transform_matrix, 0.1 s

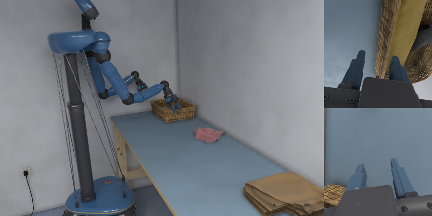R 620 -244 141, 31 -32 -90, -94 -26 -23, 45. L 521 161 181, 38 -17 -91, 90 -14 40, 45. Base. Camera -343 -2194 788, 38 88 -28, 91 -41 -5
right matrix: 0.159 -0.938 0.308 0.620 -0.911 -0.259 -0.320 -0.244 0.380 -0.230 -0.896 0.141; gripper: 0.045
left matrix: 0.196 0.905 0.378 0.521 0.975 -0.140 -0.171 0.161 -0.101 0.403 -0.910 0.181; gripper: 0.045
base: 0.000 0.000 0.000

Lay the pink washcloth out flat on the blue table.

right matrix: 0.183 -0.937 0.298 0.624 -0.879 -0.292 -0.378 -0.270 0.441 -0.192 -0.877 0.129
left matrix: 0.232 0.897 0.377 0.506 0.960 -0.148 -0.238 0.153 -0.158 0.417 -0.895 0.181
